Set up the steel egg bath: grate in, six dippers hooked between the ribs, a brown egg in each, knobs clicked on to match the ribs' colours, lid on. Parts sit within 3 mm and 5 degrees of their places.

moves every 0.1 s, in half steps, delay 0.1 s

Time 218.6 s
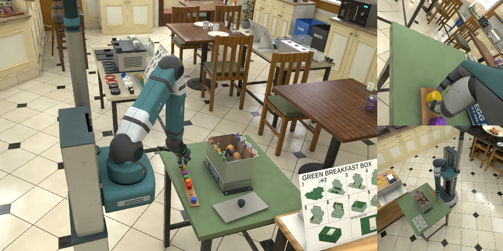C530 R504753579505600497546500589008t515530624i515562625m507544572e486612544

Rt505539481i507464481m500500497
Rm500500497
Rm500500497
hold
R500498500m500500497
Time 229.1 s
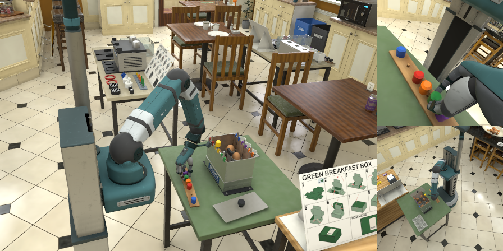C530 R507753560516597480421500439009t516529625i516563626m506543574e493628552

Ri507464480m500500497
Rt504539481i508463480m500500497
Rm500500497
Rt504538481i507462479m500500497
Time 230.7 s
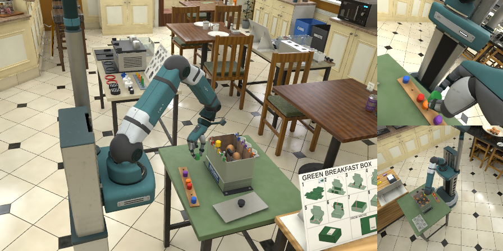C530 R521717557513597478414500449008t516531624i515562625m507545562e493609536

R586430484498520500500
R586432486500518500500
R578440486500516500500
R558474491498512500500
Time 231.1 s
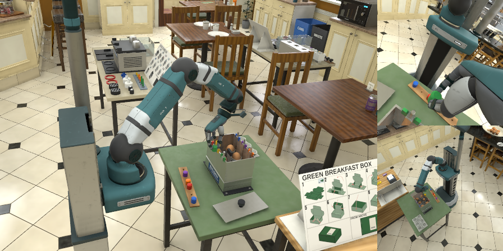C530 R539702553509597477407500462008t516531624i515562625m507545562e500609529

R534508497498508500500
R514516502
hold
hold
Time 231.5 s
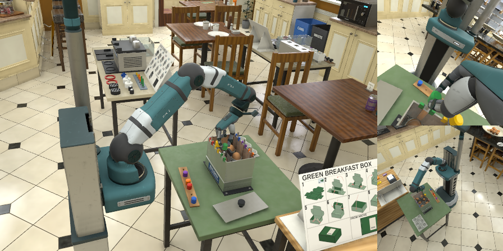C530 R547700552507597475405499468008t516531624i515562625m507545562e505613528

hold
hold
R502508502
R502516502
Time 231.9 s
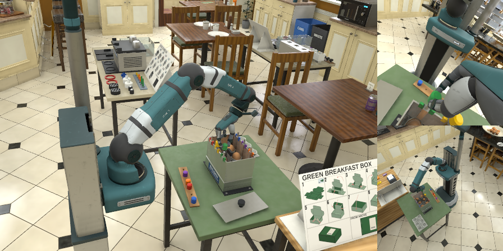C530 R547700552508597475405500468008t516531624i515562625m507545562e505613528

R502520502
R500520500
R500518500
R500518500
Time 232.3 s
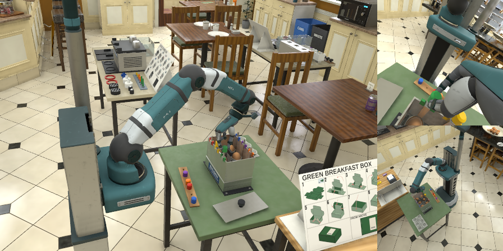C530 R547703552508597475405499468008t516531624i515562625m507545562e506615529

R500518500
R500520500
R500518500
R500522500t503537482
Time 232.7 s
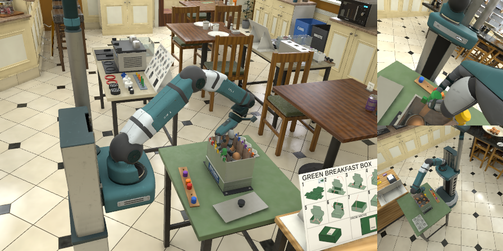C530 R547707552508597475405500468008t516531624i515562625m507545562e507616530

R502522500
hold
hold
R502508500t502520493i504479492
R502500500t500499500i500499500
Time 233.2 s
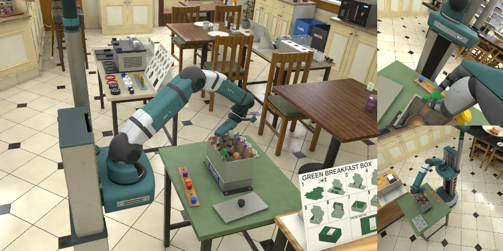C530 R547708552508597475405500468007t516531624i515562625m507545562e507617530

R502500498t500498500i500502500
R500500498t499496500i499504500
Rt499494500i499507500m500500502
Rt499494500m500499506
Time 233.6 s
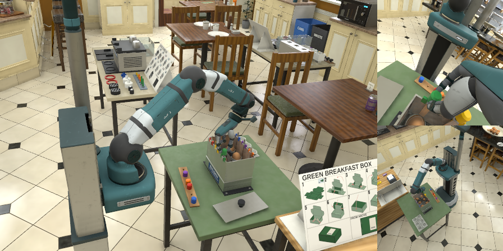C530 R547707552508597475405500468011t517528624i516565626m507545562e507616530

Rt499497500i500503500
Rm500500506
R502496500m500500506
R502480500
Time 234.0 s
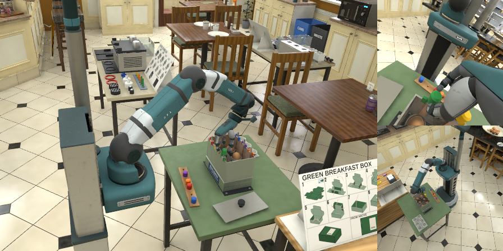C530 R547707552508597475405500468019t516523624i515570626m507544568e507616530

R498462500
R492442498m500500502
R480434494502496500500
R452466491504490502500
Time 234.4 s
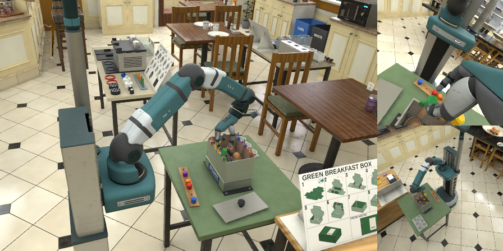C530 R547700552508597475405500468019t515523624i515570626m507543573e504613528

R426510486506484504500
R418544484506482504500
R420558482506482504500
R426564482506482504500
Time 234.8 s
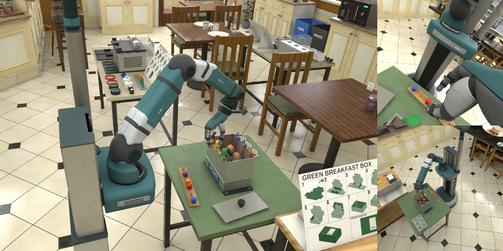C530 R534700550509598480409500459019t515523624i515570626m507543574e496604526

R430570484506482504500
R436578486504484504500
R446584487504486502500
R458590489504488502500
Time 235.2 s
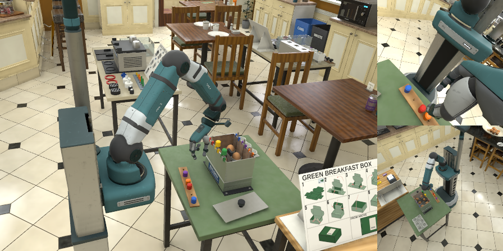C530 R518715547509598484415500447019t515523624i515570626m507543574e491602528

R470592491504490502500
R482594492502494502500
R490590496
R496572498502498500500
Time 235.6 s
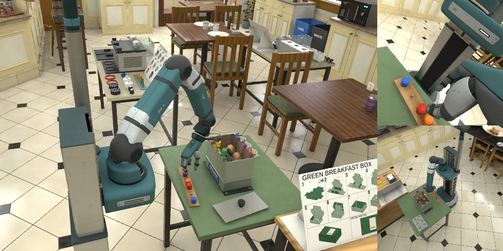C530 R511734545509599487419500441019t515523624i515570626m507543574e494609535

R500550498
R502526498
R500508498500500500500
R500500500
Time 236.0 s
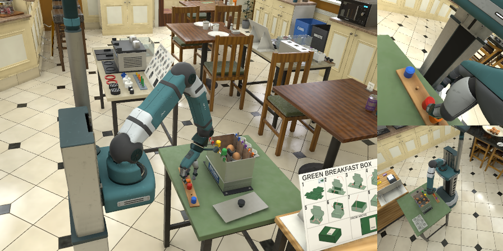C530 R511746545509599487420500441019t515523624i515570626m507543574e498617540

hold
R500502500
R500514500
R500528500
R500534500
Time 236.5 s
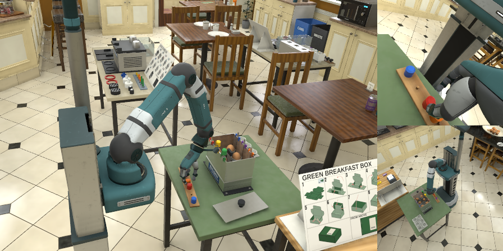C530 R510747545509599487420500441019t515523624i515570626m507543574e498618540

R500528500
R500516500
hold
hold
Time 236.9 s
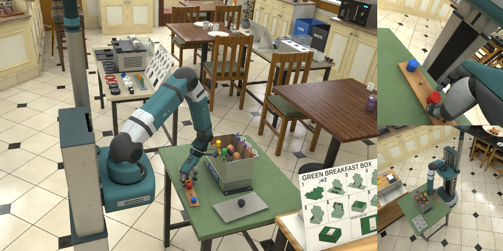C530 R510752545509599487420500441019t515523624i515570626m507543574e500622542

hold
Rt500504501i500494500
hold
Rt500505500i500494500
Rt499506500i500494500
Rt499506500i500494500
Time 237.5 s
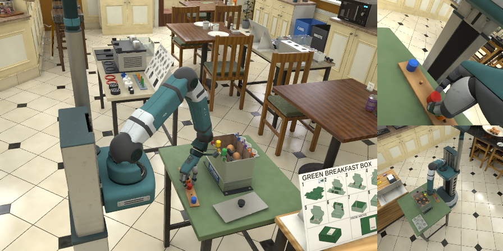C530 R510753545509599487420500441013t516526625i515565626m507543574e500622542

Rt500507498i501492498
Rt502522492i504478491m500500497
Rt504535484i507466482
Rt505539481i507463479m500500497
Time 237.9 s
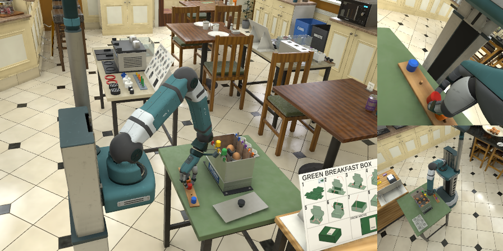C530 R510752545509599487420500441009t515529625i516562626m507544574e500622542

Rt505540481i507462479m500500497
Rm500500497
Rm500500497
Rm500500497
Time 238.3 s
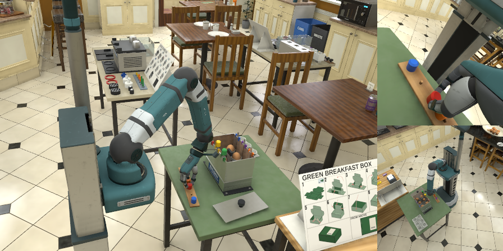C530 R510753545509599487420500441008t515530624i516561626m507544570e500622542

R500494500
R500484500m500500497
R500466500
R502446502t506539481m500500497
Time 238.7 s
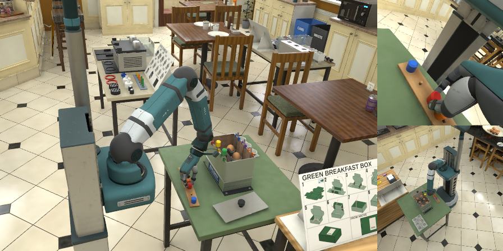C530 R510752545509599487420500441008t515530624i516561626m507544567e500621542

R506428508
R512414520500498500500
R523410533m500501499
R533416549500498500500
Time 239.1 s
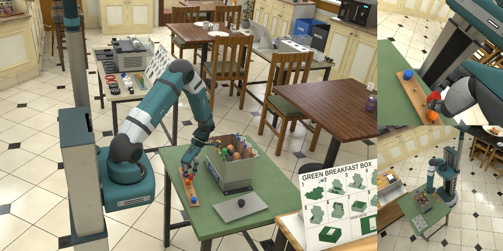C530 R512737547510599488420500440007t515530624i516561626m507544564e495612537

R539424559500498500500
R544432565498496500500
R546434567
R546434567500498500500
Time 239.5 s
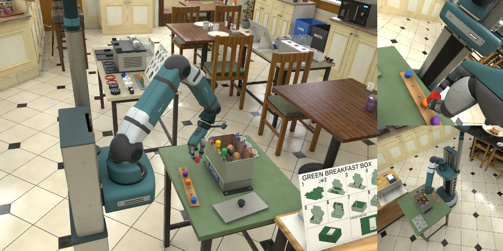C530 R519720558510599488421500439008t515530624i516561626m507545563e492608536

R544434567500498500500
R544434569500498500500
R544436567500498500500
R543440563500498500500
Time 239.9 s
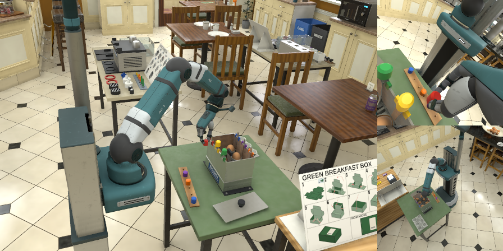C530 R528706572510599488422500437008t515530624i516561626m507545563e494613539

R535462551
R523498535
R510518518
hold
